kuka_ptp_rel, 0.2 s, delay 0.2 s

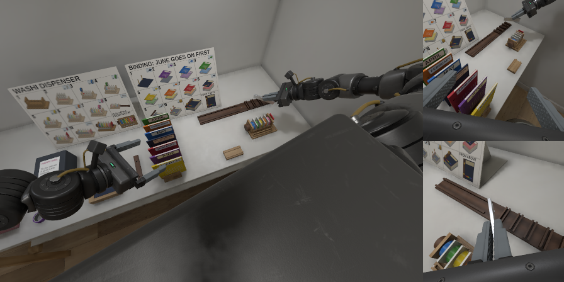R joints 17 82 -58 87 -3 19 -119, 481 -559 936, 68 40 -62, 55 -83 7, 5. L joints 56 42 -74 142 -41 -35 -99, 378 26 1089, 29 -80 -53, -95 -30 -6, 110. Torso joints 858. Base. Camera 108 -34 1536, 43 -25 -87, -50 -87 0

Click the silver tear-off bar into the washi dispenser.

R: PTP_REL {A1 -0.11, A2 1.02, A3 -1.18, A4 0.51, A5 -2.35, A6 5.55, A7 -6.82}
R: GRIP(0.0)
